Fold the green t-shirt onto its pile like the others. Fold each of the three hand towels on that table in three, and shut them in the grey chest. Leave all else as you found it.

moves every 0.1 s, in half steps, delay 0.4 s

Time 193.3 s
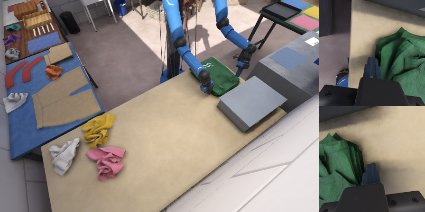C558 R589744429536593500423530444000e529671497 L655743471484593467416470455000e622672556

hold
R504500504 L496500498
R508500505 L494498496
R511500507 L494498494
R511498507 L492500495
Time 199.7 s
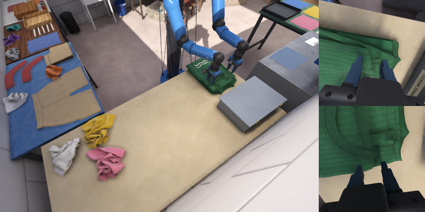C558 R589726446500600500553500415040e535673505 L636726474500600500553500415040e612671550

R490518499 L501518510
R492520499 L501522508
R496520498 L500522506
R498522498 L500520502
R498522500 L500520500
R500518500 L500518500
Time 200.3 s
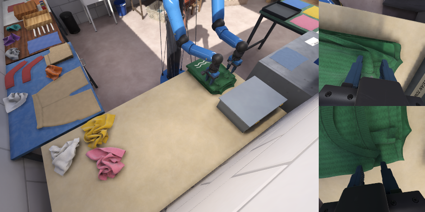C558 R587729446500600500553501415037e534674505 L636729476500600500553500415037e611673552

R500512500 L500512500
R500504500500500498497 L500506500500500500497
R500502502500500500508 L500502500500500500496
L500500500500500500508
R500500500 L500502500500500500503
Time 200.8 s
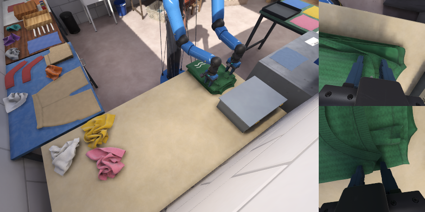C558 R586735446499600500553501415037e534674505 L636735476500600500553500415037e611673552

L500502500
hold
hold
hold
hold
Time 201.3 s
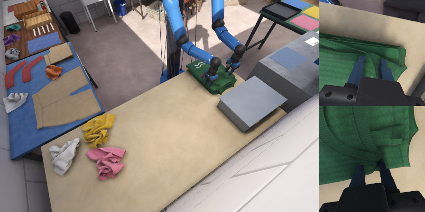C558 R586735446500600500553501415035e534674505 L636735476500600501553501415033e612673552

R500500500500500498492 L498500502500500500490
R498500502500500498490 L498500502500500500490
R496500504 L496502504500500500490
R496500506 L496502506
R498500504500500500490 L496500506
R496500506500500502490 L496500504498500500490
R496500506500500500495 L496502506500500500490
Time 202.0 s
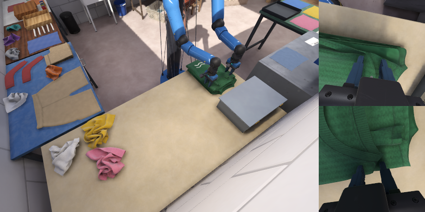C558 R586735446500600500553500415029e533674506 L636735476500600500553500415036e611673552

R496500506500500500492 L496502506500500500492
R496500504 L496500506
R496502504 L496500506500500500495
R496502504 L496502504
R498500504 L496502504
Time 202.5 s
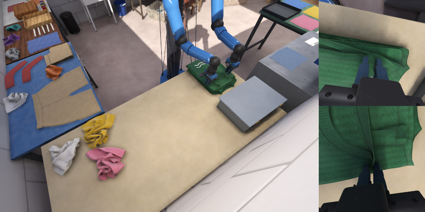C558 R585735448500600500553500415011e532675507 L635735478500600500553500415016e611674554

hold
hold
hold
hold
hold
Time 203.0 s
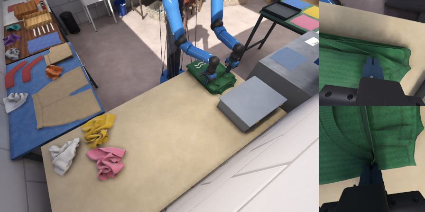C558 R585735449500600500553500415006e532675508 L634735479500600500553500415002e610674555

R498494500 L500494500
R500488500 L500488500
R502484500 L502484498
R504482496500500500495 L504484496
R505486492 L506486494
R509492489 L509490489
R515496485 L513494485
R519496481 L515496483
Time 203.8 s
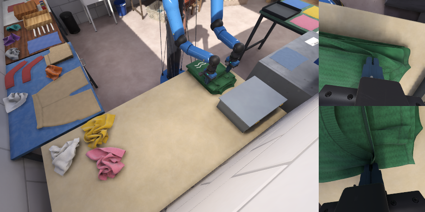C558 R585733449500600501553501415006e532675508 L634733479500600500553500415002e610674555

R519496483 L513498485
R513498487 L511498487
R508498493
L502498500
hold
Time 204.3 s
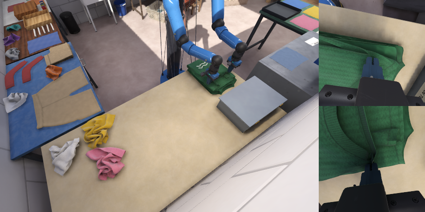C558 R588731445500600501553501415003e536672504 L637731475500600500553500415002e612672551

hold
L500500500
R502500498 L502500498
R506500494 L504500494
R509500489 L507500491
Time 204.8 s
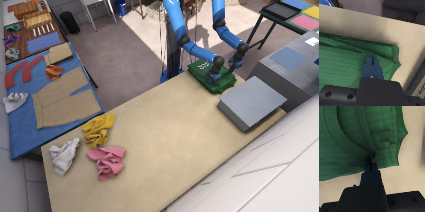C558 R590731443500600501553501415003e537672503 L638731474500600500553500415002e613671550

R513500487 L511500487
R515500485 L513500485
R513498483 L511498485502500500500
R511502485504500504500 L509502485506500504500
R509508487513500507500 L507508487511500507500
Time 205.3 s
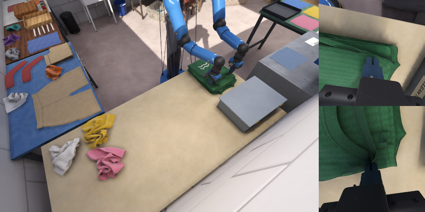C558 R591731442500600501553501415003e538670501 L639731473500600500553500415002e613671549

R505512492515500509500 L505512492515500509500
R504512494513500509500 L506512494513500509500
R502508496508500505500 L504508496508500505500
hold
hold
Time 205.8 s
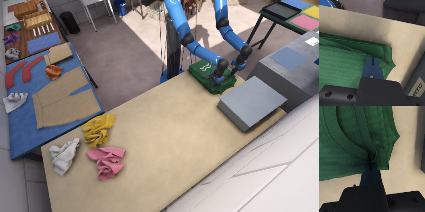C558 R594732438496600507553508416003e545662493 L642732469496600507553508416002e618663538

hold
R500500502
hold
hold
R502502500
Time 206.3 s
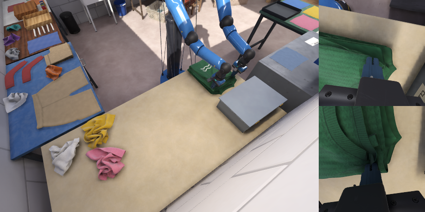C558 R595734437493599512553514416003e548659489 L643734468493599512553514416002e620659535

hold
hold
hold
R500500498500500500513 L500500498500500500514
R502500496500500500527 L502500498500500500528
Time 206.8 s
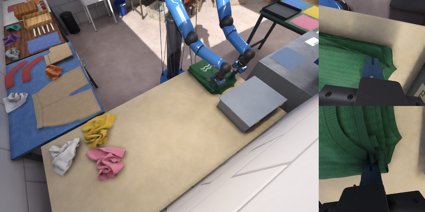C558 R595734437493599512553514416003e548659489 L643734468493599512553514416002e620659535

R504500494 L504500494
R505502492 L505502492
R507500489 L507502489
R507500489 L507500489
R507494489498500498500 L507494489498500498500
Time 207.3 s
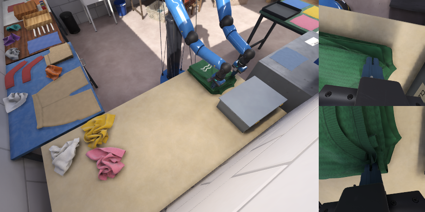C558 R595734437493599512553514416017e548658488 L643734468493599512553514416002e620658534

R507488489496500496500 L509488487494500496500
R507480489492500495500 L507480489492500497500
R506470494490500495500 L506470494490500495500
R502464496490500495500 L504466496489500493500
R502464496490500495500 L502464498491500493500
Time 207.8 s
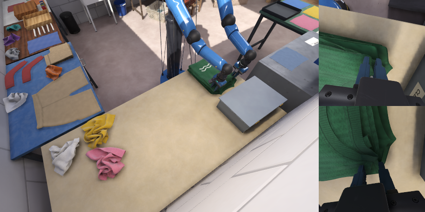C558 R597734434493599511553513416030e550654486 L645734465493599511553513416021e621655531

R502470498494500494500 L500470498494500494500
R502478500496500496500 L500478498496500496500
R500490498
L500496500498500500500
hold
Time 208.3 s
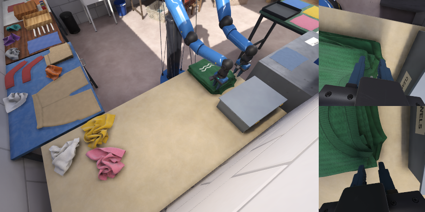C558 R598725432499600502553502415030e546661491 L646725463499600502553502415030e619661537

hold
hold
hold
R500498500 L500500500
hold
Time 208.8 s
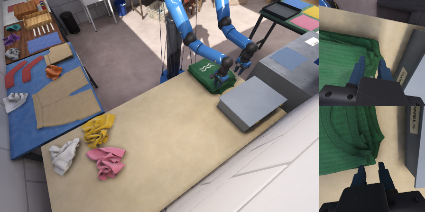C558 R598723432500600500553500415030e546661492 L646723463500600500553500415030e618662538

R498498500
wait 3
R493496517 L489496515
R484492533498500498500 L478492530
R474490550496500498500 L466490549498500498500
R465488563496500498500 L457488561496500496500
R461490569496500496500 L451490568496500496500
